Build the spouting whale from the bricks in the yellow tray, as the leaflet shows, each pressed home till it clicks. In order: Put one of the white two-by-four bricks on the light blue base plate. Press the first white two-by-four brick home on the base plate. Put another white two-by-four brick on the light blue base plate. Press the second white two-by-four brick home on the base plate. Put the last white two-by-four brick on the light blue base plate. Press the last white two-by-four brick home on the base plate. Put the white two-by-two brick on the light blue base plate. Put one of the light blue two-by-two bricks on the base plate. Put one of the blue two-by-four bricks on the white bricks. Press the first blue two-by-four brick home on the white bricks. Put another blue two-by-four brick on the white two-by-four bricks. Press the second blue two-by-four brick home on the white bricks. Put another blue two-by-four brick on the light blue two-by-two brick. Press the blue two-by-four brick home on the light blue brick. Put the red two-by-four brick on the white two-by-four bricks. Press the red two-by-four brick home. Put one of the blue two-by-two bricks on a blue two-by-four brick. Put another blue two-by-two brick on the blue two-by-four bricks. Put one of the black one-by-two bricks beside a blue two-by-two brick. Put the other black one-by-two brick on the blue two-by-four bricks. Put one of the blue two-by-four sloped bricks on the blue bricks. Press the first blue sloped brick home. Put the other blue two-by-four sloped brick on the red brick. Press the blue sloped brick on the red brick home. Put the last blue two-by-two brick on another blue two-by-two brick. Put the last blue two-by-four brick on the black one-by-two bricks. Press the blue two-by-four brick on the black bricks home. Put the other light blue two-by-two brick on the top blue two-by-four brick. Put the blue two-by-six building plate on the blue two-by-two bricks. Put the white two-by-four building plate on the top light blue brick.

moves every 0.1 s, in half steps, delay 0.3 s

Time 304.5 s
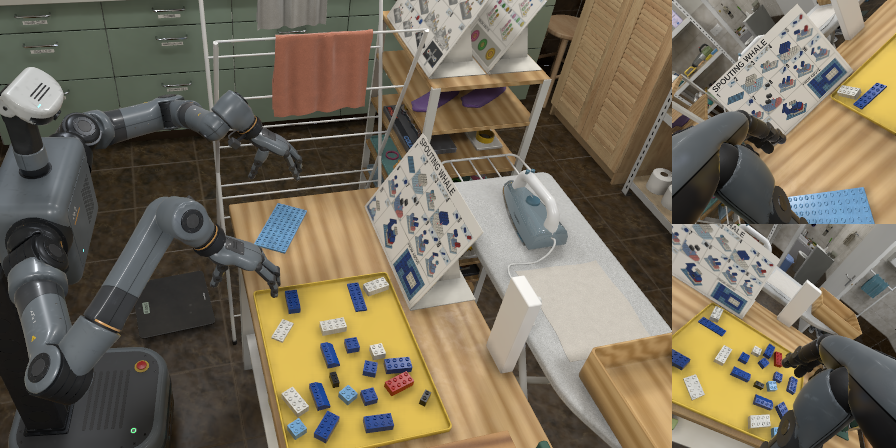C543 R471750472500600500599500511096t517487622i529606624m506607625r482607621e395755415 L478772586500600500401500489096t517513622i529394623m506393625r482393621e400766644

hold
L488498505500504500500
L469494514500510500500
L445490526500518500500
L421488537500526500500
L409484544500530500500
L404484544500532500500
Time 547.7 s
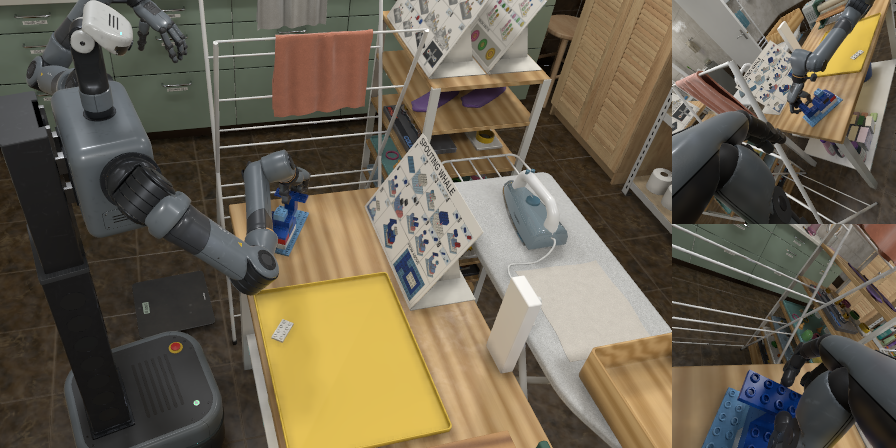C543 R490811611500600501547499588014t516526607i526568608m506545564r486543557e474771499 L391732667500600500407500538096t517513622i529394623m506393625r482393621e316747651

R512442475500512500500t501493501i501506501m500500506r500498506
R525444450500522500500m500500506r500498507
R538464427499532502500m500500506r500499506
R545486409499540502500m500500505r500500504 L502500496
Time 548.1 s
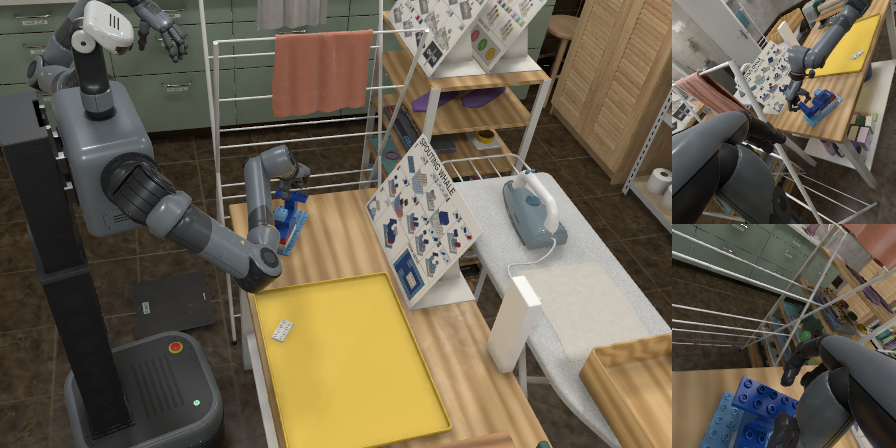C543 R491802609500600502550499586022t516520607i526573609m506544567r487541560e475769497 L391732667500600500407500538096t517513622i529394623m506393625r482393621e316747651

R544498401498542499500m500500504
R540502401497544501500e480494432 L498500499
R532506400497546501500r500500501 L497500501
R524512398498546499500
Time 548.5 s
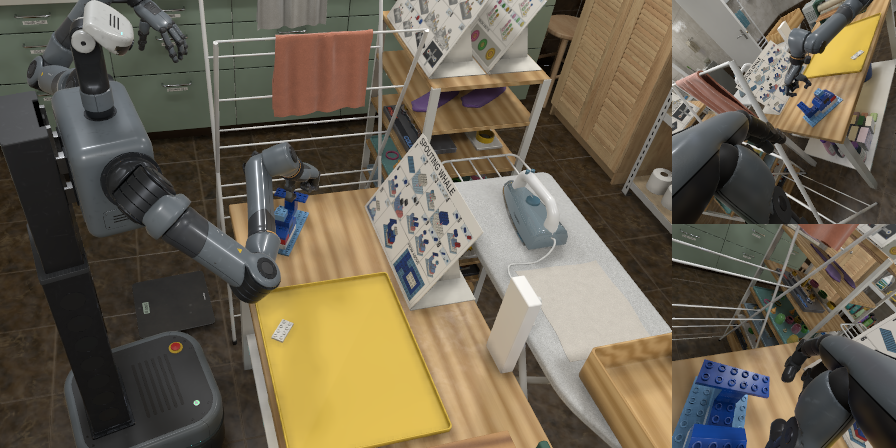C543 R500798590500600502572499569025t517518608i527575609m506544574r487541566e472768484 L392732667500600500407500538096t517513622i529394623m506393625r482393621e316747651

R516522396498546499500
R509528395497546501500
R505530395497546501500
R500530397497546501500e453492441
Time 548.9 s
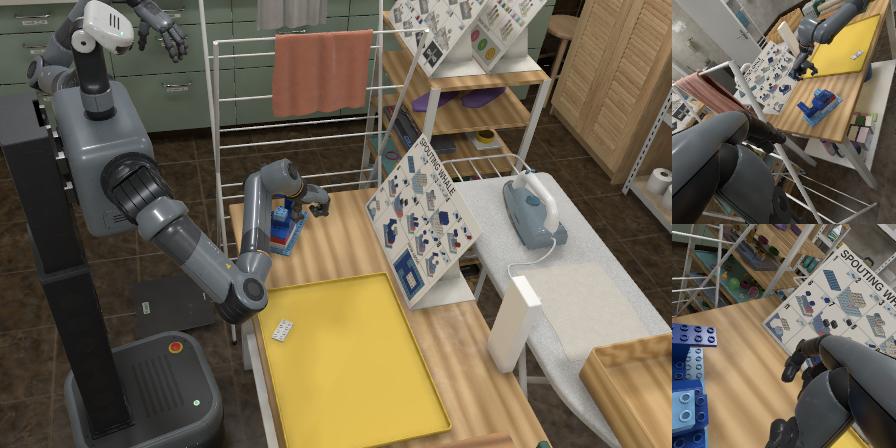C543 R505800568500600501592499540025t517518608i527575609m506544575r487541567e465768469 L391732667500600500407500538096t517513622i529394623m506393625r482393621e316747651

R493532396497546501500e451488445
R488532398498546499500e446490447
R479530398498546499500 L500500500
R472530399497544501500
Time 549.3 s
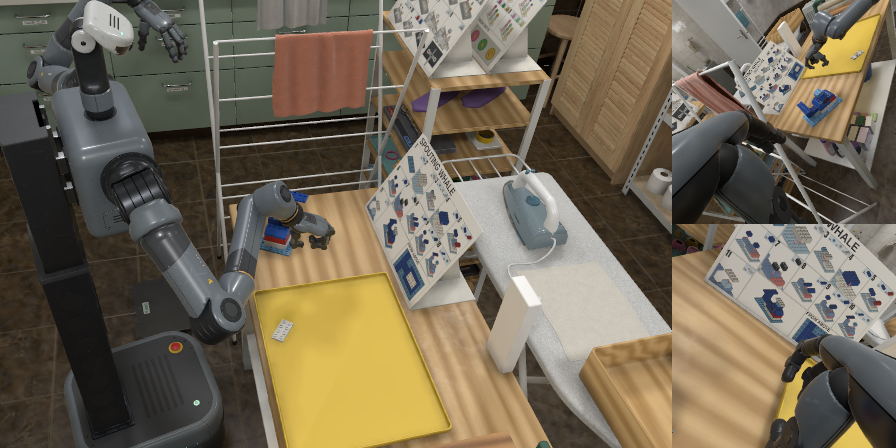C543 R505806545500600501600500506025t517518608i527575609m506544575r487541567e454766456 L391732667500600500407500538096t517513622i529394623m506393625r482393621e316747651

R466530403497544501500
R460530404498544499500
R458530405498542499500e436478462
R457532412497538501500e441476466
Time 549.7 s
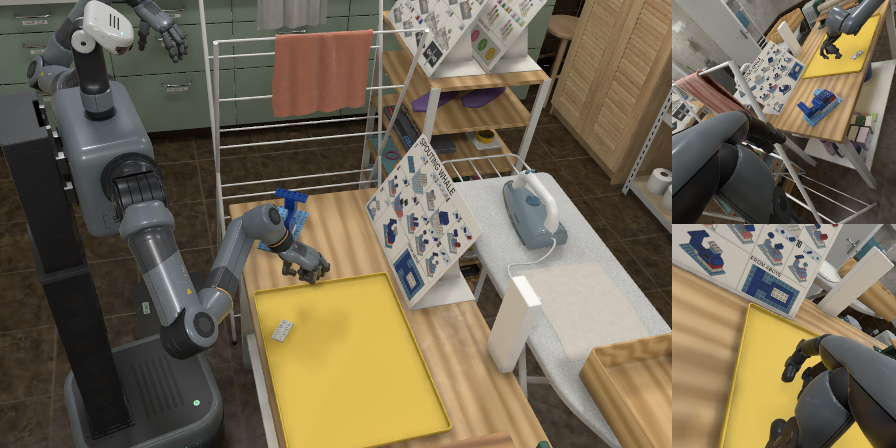C543 R499813523500600501596500473025t517518608i527575609m506544575r487541567e440764445 L391732667500600500407500538096t517513622i529394623m506393625r482393621e316747651

R466532434499530502500e453486479
R478532458499520502500
R490520479
R496508494498502499500
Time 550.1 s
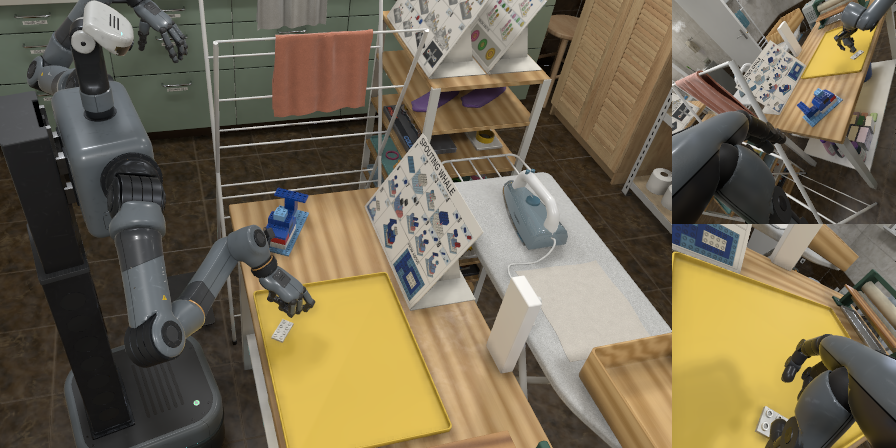C543 R491819506500600501586500449025t517518608i527575609m506544575r487541567e427759438 L391732667500600500407500538096t517513622i529394623m506393625r482393621e316747651

hold
hold
R500514500
R500526500
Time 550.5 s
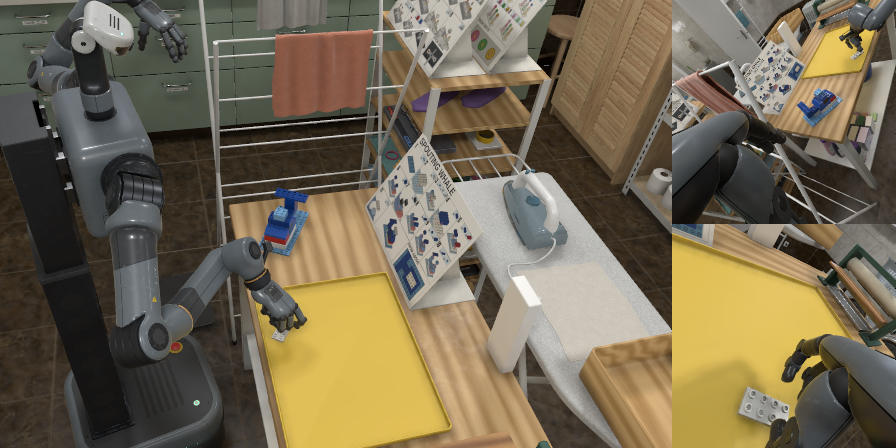C543 R489822503500600500583500444025t517518608i527575609m506544575r487541567e425759438 L391732667500600500407500538096t517513622i529394623m506393625r482393621e316747651

R500530500
R500528500t500503500i500497500
R500526500t500505500i499495500
R500520500
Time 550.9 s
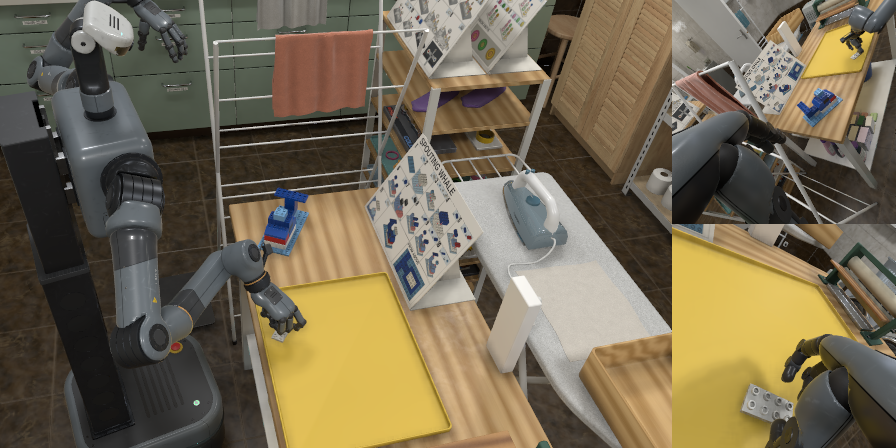C543 R490827503500600500583500444025t517518608i527575609m506544575r487541567e425761439 L391732667500600500407500538096t517513622i529394623m506393625r482393621e316747651

R500512500t500503500i499495500
Rt500502500i499495500
R500502500t500502500i500501500
Rt500502500i500502500
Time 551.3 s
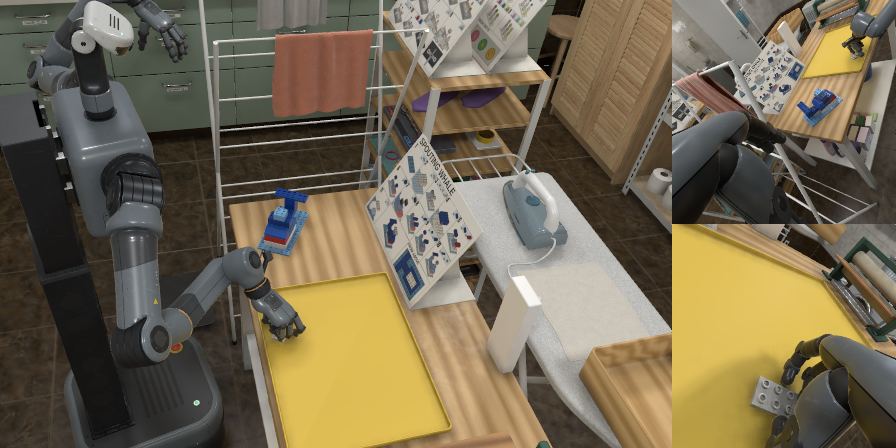C543 R489831503500600500583500444018t517522608i526570609m506544575r487541567e424763440 L391732667500600500407500538096t517513622i529394623m506393625r482393621e316747651

Rt500500499i500498500
Rt500502499i499494499m500500498r500500498
Rm500500497r500500497
Rt501503500m500500497r500500497
R498496499i500496499m500500497r500500497
R498478499t501503499m500500497r500500497e504488496
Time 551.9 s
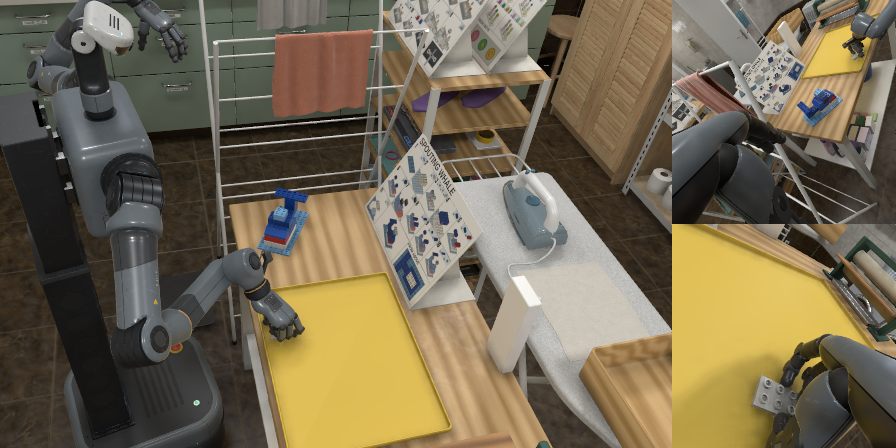C543 R490831503500600500583500444015t517524607i526567609m506544574r487541566e424763440 L391732667500600500407500538096t517513622i529394623m506393625r482393621e316747651

R503458504500496500500t500504499i499495499r500501498e511480492
R521450521500478500500t500505498i499495498m500500498r500501498e524474492
R538452541500460500500t500506498i499494497m500500498e540470495
R546462552499450502500t501507498i500493497m500500498r500500498
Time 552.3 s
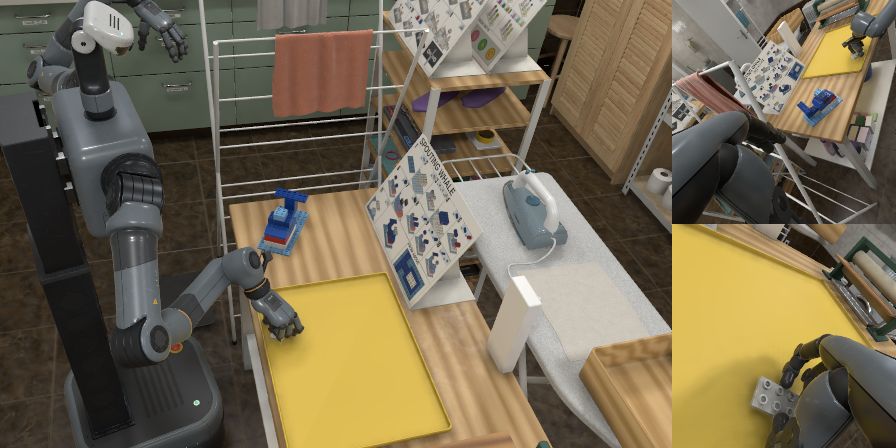C543 R490826503500600500583500445014t517525608i526566609m506544569r487541561e425760439 L391732667500600500407500538096t517513622i529394623m506393625r482393621e316747651

R549474555500444500500i499492497m500500498
R546480556502444501500t501508497m500500498r500501498
R541480556502444501500t501509497i499491497
R538480554503444499500i499491496e543468503
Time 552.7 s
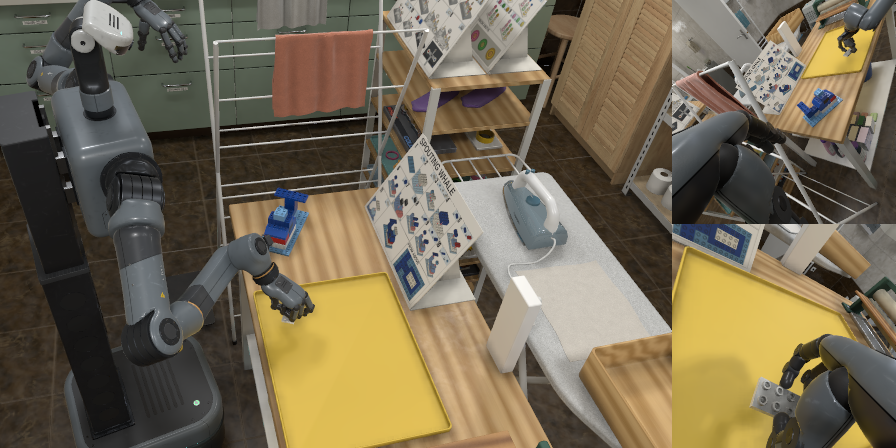C543 R498818512500600499596500472014t517525608i526566609m506544567r487541560e435754438 L391732667500600500407500538096t517513622i529394623m506393625r482393621e316747651

R533480554503444499500t501510496i499490495
R527480554503444499500
R523482554502444501500t502511496i499489495m500500499
R521482553500444500500
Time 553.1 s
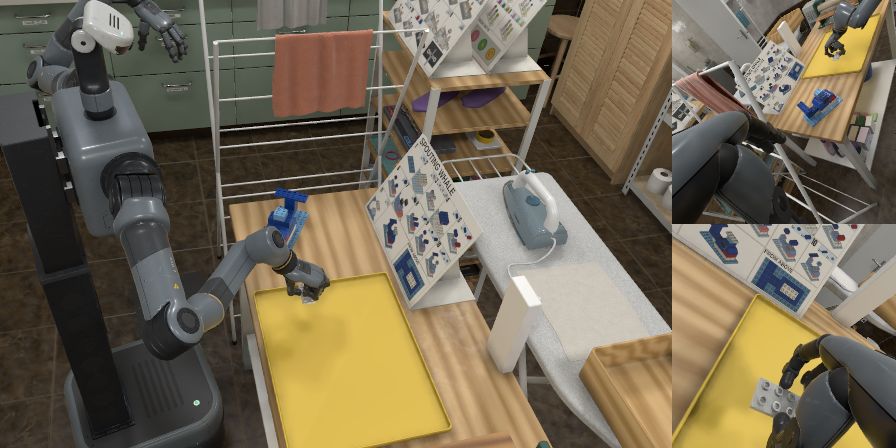C543 R507814526500600499598500521014t517525608i526566610m506544566r487543558e444749440 L391732667500600500407500538096t517513622i529394623m506393625r482393621e316747651

R518480554503444499500t502512495i499488494r500500499
R512480553503444499500
R507480553502444501500
R503480553502444501500t502513495m500501499
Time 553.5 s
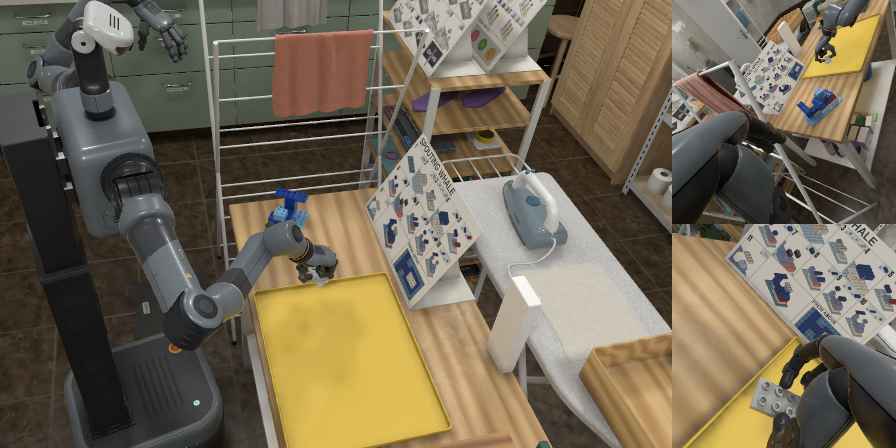C543 R512809538500600499580500560014t517525608i526566610m506544565r486543558e453743443 L391732667500600500407500538096t517513622i529394623m506393625r482393621e316747651

R498480553502444501500
R495480551500444500500
R490480551500444500500
R486480551502444501500
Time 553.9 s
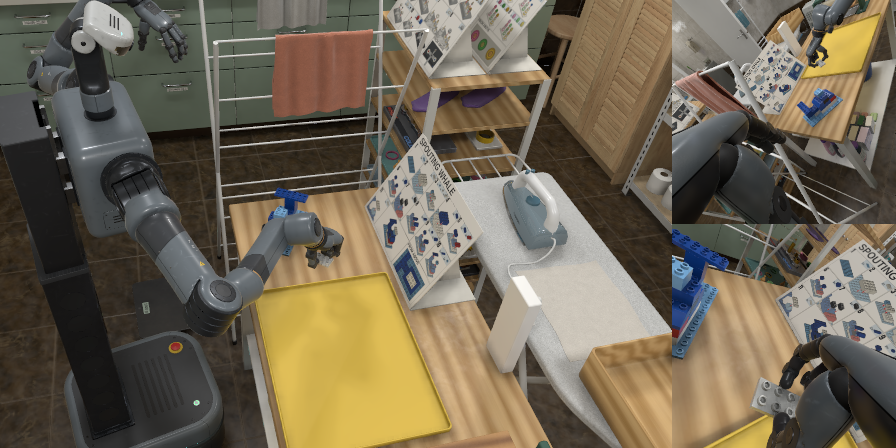C543 R513806548500600500553500585014t517525608i526566610m506545564r486542557e463739448 L391732667500600500407500538096t517513622i529394623m506393625r482393621e316747651

R481480551502444501500
R475480550500444500500
R471480550500444500500
R466482550500444500500
